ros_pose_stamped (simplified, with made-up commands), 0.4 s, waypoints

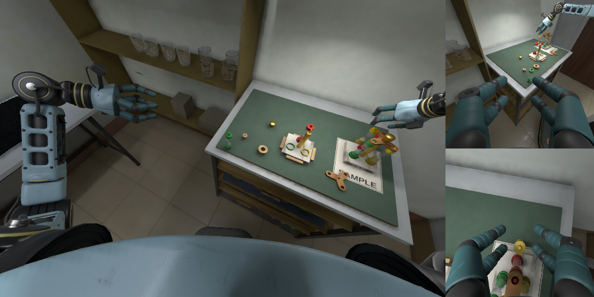R 548 -572 144, 50 -11 -86, -21 -98 0, 42, tips 18 -29 131, 19 29 131, -19 29 131, -19 -29 131. L 458 239 249, 31 -86 -41, -93 -36 5, 39, tips 19 28 131, 19 -27 131, -19 -27 131, -19 27 131. Base. Camera 123 4 552, 54 3 -84, 6 -100 0
right_pose: {position: {x: 0.5479, y: -0.5719, z: 0.1439}, orientation: {x: 0.959, y: -0.103, z: 0.261, w: 0.029}}
right_gripper: {position: 0.0423}
right_thumb: {thumb_x: 0.0184, thumb_y: -0.0291, thumb_z: 0.1306}
right_index: {index_x: 0.0186, index_y: 0.0293, index_z: 0.1314}
right_middle: {middle_x: -0.0186, middle_y: 0.0291, middle_z: 0.1312}
right_ring: {ring_x: -0.0186, ring_y: -0.0291, ring_z: 0.1312}
left_pose: {position: {x: 0.4577, y: 0.2389, z: 0.2492}, orientation: {x: 0.699, y: -0.464, z: 0.436, w: 0.325}}
left_gripper: {position: 0.0386}
left_thumb: {thumb_x: 0.0186, thumb_y: 0.0276, thumb_z: 0.1314}
left_index: {index_x: 0.0186, index_y: -0.0272, index_z: 0.1312}
left_middle: {middle_x: -0.0186, middle_y: -0.0272, middle_z: 0.1312}
left_ring: {ring_x: -0.0186, ring_y: 0.0272, ring_z: 0.1313}
base: {forward: 0.0000, left: 0.0000, turn_left: 0.000}

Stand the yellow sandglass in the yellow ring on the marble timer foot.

right_pose: {position: {x: 0.5469, y: -0.5718, z: 0.1339}, orientation: {x: 0.960, y: -0.107, z: 0.257, w: 0.031}}
right_gripper: {position: 0.0338}
right_thumb: {thumb_x: 0.0184, thumb_y: -0.0241, thumb_z: 0.1296}
right_index: {index_x: 0.0186, index_y: 0.0203, index_z: 0.1294}
right_middle: {middle_x: -0.0186, middle_y: 0.0201, middle_z: 0.1292}
right_ring: {ring_x: -0.0186, ring_y: -0.0201, ring_z: 0.1292}
left_pose: {position: {x: 0.4578, y: 0.2388, z: 0.2491}, orientation: {x: 0.699, y: -0.464, z: 0.437, w: 0.325}}
left_gripper: {position: 0.0382}
left_thumb: {thumb_x: 0.0186, thumb_y: 0.0278, thumb_z: 0.1312}
left_index: {index_x: 0.0186, index_y: -0.0267, index_z: 0.1312}
left_middle: {middle_x: -0.0186, middle_y: -0.0267, middle_z: 0.1312}
left_ring: {ring_x: -0.0186, ring_y: 0.0267, ring_z: 0.1312}
base: {forward: -0.0001, left: 0.0000, turn_left: 0.000}
